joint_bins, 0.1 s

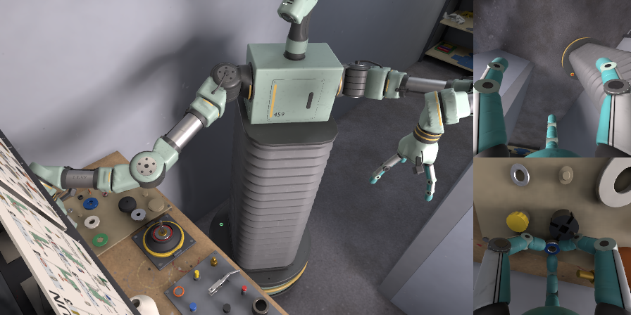R joints 63 36 85 57 91 107 27, 330 -765 4, 9 -12 -99, 89 46 2, 24, tips 0 -20 132, 17 10 132, -17 10 132. L joints 109 51 -86 118 -115 126 -65, 404 239 262, 0 0 -100, 0 -100 0, 142, tips 0 82 147, 71 -41 147, -71 -41 147. Torso joints 386. Base. Camera 974 -329 929, -71 13 -69, 12 99 5

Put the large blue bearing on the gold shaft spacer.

128 128 128 128 128 128 128 12 128 128 128 128 128 128 128 128 128 128 128 128 128 128 128 128 255 128 128 128 128 128 128 128 128 128 128 128 128 128
